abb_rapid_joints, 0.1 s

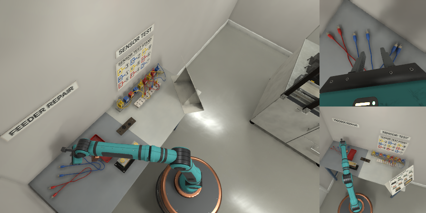R joints -34 20 76 9 55 159, 793 537 90, 32 38 -87, 78 -62 2, 44. Camera 302 538 1339, 22 -48 -85, -77 -62 15
MoveAbsJ [-34.5,20.1,76.0,8.9,55.0,159.3], vmax, fine, tool0;
g_MoveTo 44.0;

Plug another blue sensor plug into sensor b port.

MoveAbsJ [-36.5,23.8,73.4,7.8,53.8,163.8], vmax, fine, tool0;
